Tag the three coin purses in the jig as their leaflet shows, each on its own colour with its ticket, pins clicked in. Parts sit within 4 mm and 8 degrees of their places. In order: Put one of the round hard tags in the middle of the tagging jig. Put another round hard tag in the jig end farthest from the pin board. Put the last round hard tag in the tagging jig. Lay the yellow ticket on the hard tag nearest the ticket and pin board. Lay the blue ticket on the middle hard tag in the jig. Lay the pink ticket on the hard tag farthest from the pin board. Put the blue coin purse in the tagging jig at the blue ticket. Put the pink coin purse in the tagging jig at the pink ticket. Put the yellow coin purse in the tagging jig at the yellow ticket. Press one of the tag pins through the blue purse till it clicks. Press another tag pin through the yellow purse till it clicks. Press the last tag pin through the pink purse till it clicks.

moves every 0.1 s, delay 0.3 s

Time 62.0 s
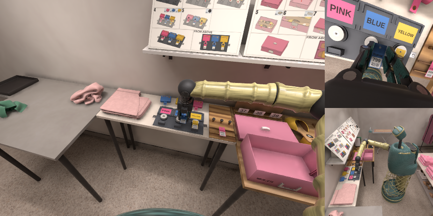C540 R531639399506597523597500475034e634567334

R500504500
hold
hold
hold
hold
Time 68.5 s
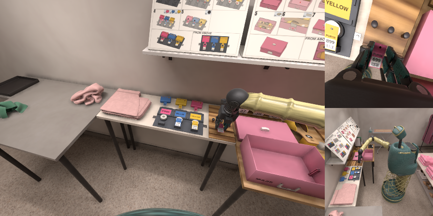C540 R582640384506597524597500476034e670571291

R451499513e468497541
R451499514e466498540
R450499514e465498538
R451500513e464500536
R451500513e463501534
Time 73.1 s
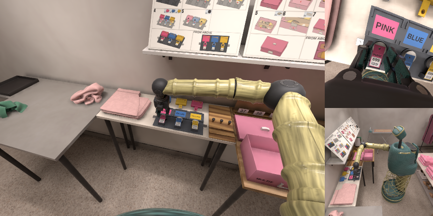C540 R501642410506597522597500475041e607569350

R504503549495496501540
R504503548495496501530
R504503546495496501500
R504503543496497501500
R504503538497497501500
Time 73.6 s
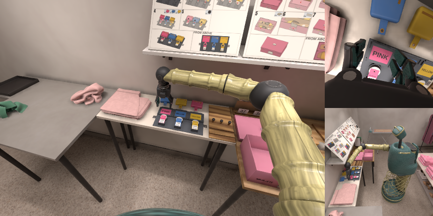C540 R503642434503599511598499482081e596573354

R503502533497498501500
R502503526498498500500
R501507518
R500509511500499500500
R500507505
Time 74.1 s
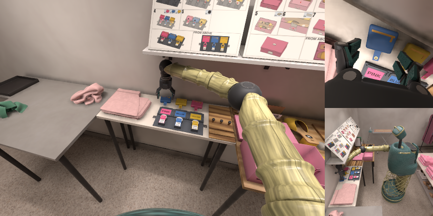C540 R506644456500600501599500488094e577577359

R500504501
hold
hold
hold
hold
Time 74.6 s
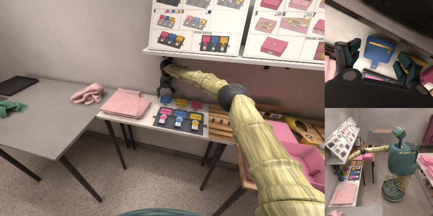C540 R506647461500600499599500490094e570580360

hold
R500504500
R500509499500501500500
R500513499
R500513500
R500511500
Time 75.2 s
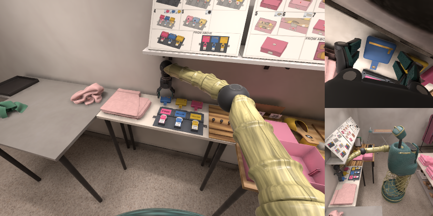C540 R506648462500600500599500490094e570580360

R500507499
R500503499
hold
R499500500500500500483
hold
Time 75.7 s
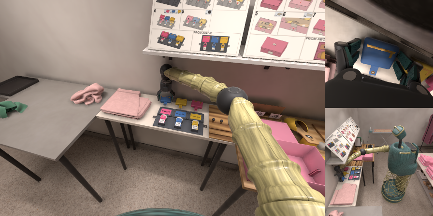C540 R506654461500600500599500489094e570583360

hold
hold
hold
R500499500500500500493
R500499500500500500504
hold
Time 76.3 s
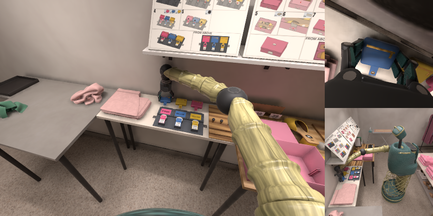C540 R506654461500600500599500489082e570584360

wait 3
R500493500
R500485499
R503474493
R508469485500501500500e526485497
R518475472500503500500e545489493
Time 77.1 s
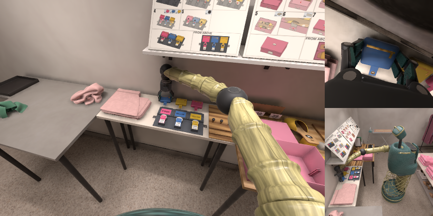C540 R506653461500600500599500489082e570583360

R525489460499504500500
R528498454499505500500
R528500453498505500500
R526499454498504500500
R525500457498504500500
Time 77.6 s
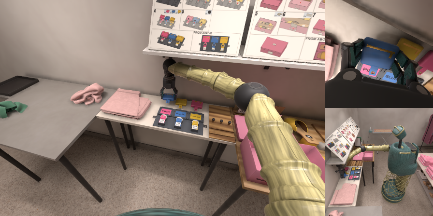C540 R513641450500600501599500485082e589576357

R522501463499504500500
R518503469499503500500
R512508478498502500500
R507513486498502500500
R504513494499501500500e506510497
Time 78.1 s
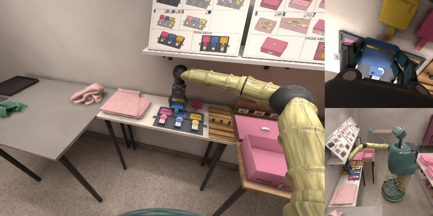C540 R526641427500600501597500477082e615574346

R502509498
R500504499
hold
hold
hold
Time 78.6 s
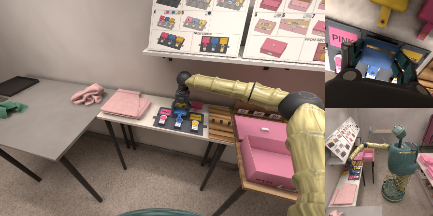C540 R530648420500600500597500475082e621578343

hold
R501502500
R501505500
R501507500e499507501
R500507500
R499505500
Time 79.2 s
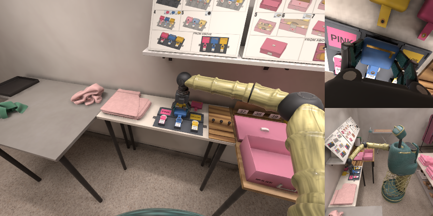C540 R531649420500600500597500475082e622578343

R499502500
R500503499
hold
R500500500
hold
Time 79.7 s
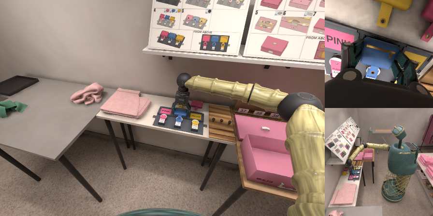C540 R531650420500600500597500475082e622579343

R499499500500500500510
R499499500500500500507
hold
hold
R500499500
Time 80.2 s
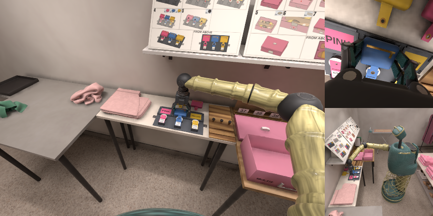C540 R531650420500600500597500475086e622579343

R500493500
R502487501
R510483508500501500500
R521484517
R533490525500502500500
R540497531500503500505
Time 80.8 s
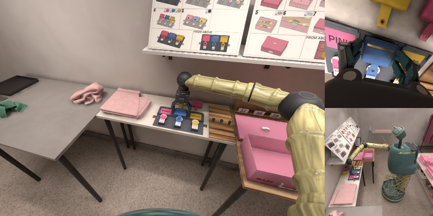C540 R531647420500600500597500475089e622577343

R541500532
R538501531501502500500e501504500
R534501527e500506501
R529501523501502499500
R522503517
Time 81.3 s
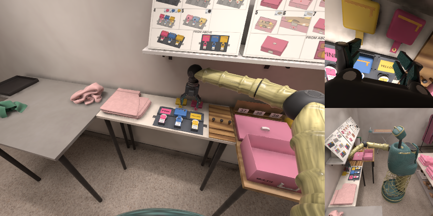C540 R549643434500600499596500472094e624575341

R515507512
R508508507
R502507502
R499504500
hold
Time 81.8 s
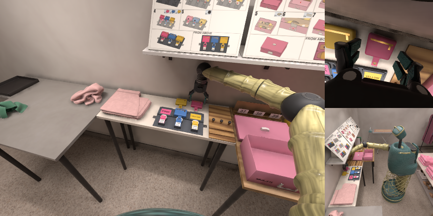C540 R563645445500600500595500469094e623578342

hold
hold
hold
R499504500
R498508500
R498512500
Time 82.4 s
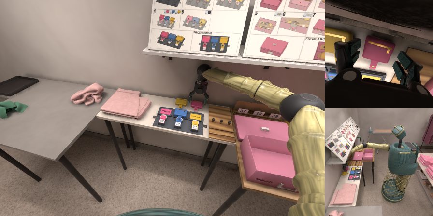C540 R564647446500600500595500469094e623579342

R500512500
R500510500
R500506500
R499503500
hold
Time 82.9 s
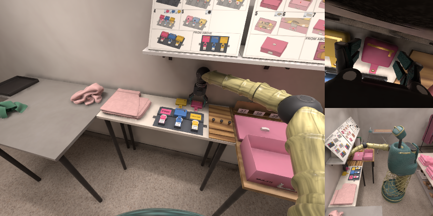C540 R564653446500600500595500469094e622581342

R500500499500501500483
hold
hold
hold
hold
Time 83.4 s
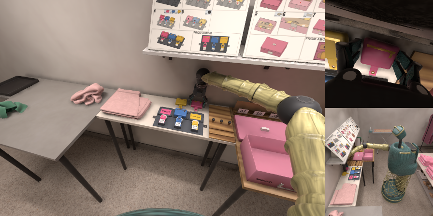C540 R564654446500600500595500468085e622582342

R499499500500500500493
R499499500500500500504
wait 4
R500493500
R499485499
R492474497500499500500
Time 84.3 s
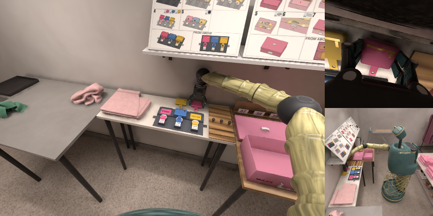C540 R564654446500600500595500468082e622582342

R483468495
R468475489e494491503
R455490484499499500500
R449498483499498500500
R447498483500498500500
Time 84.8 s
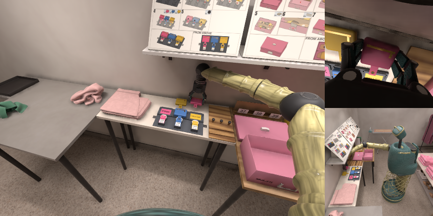C540 R560644445500600500595500469082e622577342

R447500481500498500500
R448500482e480501510
R451500483499498501500e478503511
R454500484e480502509
R460501486500498500500e481502508
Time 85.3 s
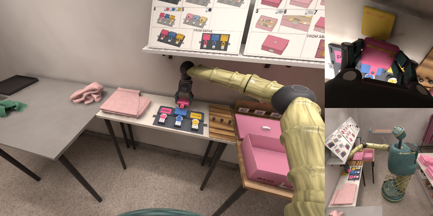C540 R533639436501600500596500472082e614573347

R466501489
R475509491
R485512495
R493512497
R498507499
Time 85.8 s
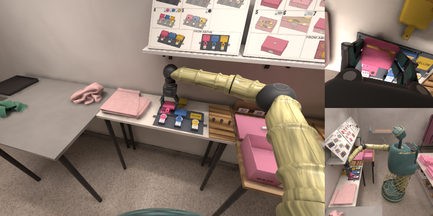C540 R510640428500600500597500475082e603574352

R500503499
hold
hold
hold
hold
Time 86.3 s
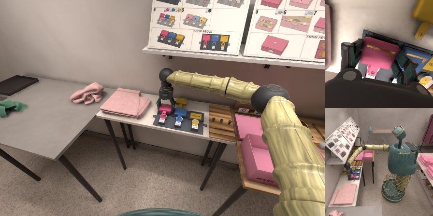C540 R506645426500600500597500475082e600577353

R499502500
R499505500500499500500
R500507500
R500507500
R500506500
R499504500
R499502500
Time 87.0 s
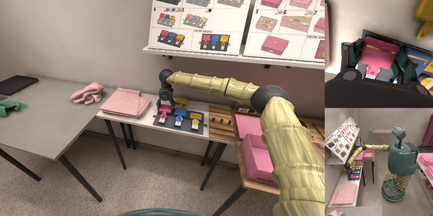C540 R506647426500600500597500475082e600578353

hold
hold
R500500500500500500510
R500500500500500500507
hold
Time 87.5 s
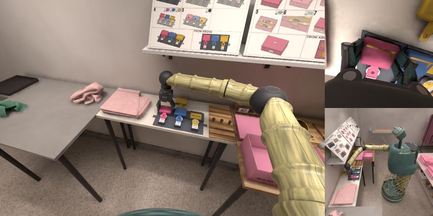C540 R506649426500600500597500475082e600579353

hold
R500499500
R500493500
R501487501
R509483508
R519484516
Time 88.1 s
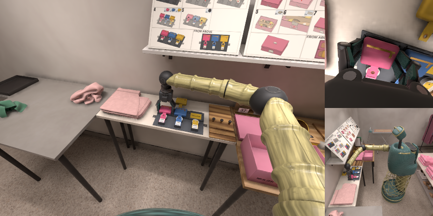C540 R506649426500600500597500475089e600579353

R529489526
R535497533500499500505
R537501534
R535501532e502506499
R531500528501499500500
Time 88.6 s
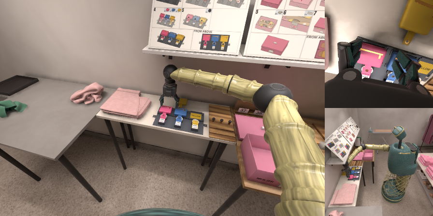C540 R514642433500600500597500475089e602575353

R526501523
R519505518
R513507512
R507508506
R502506502
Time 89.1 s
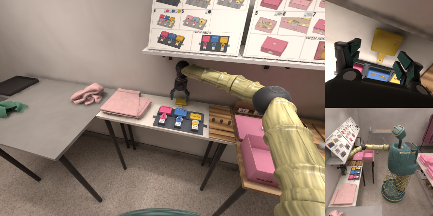C540 R532644449499600499597501477094e602578352

R500503501
hold
hold
hold
hold
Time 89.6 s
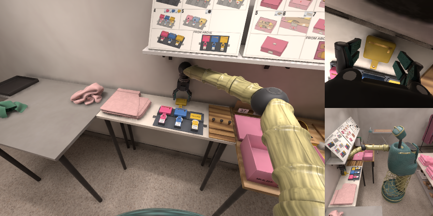C540 R536647453500600500597500477094e601579353

R499504499
R499509499
R500513500
R500513500
R500510499
R500506499
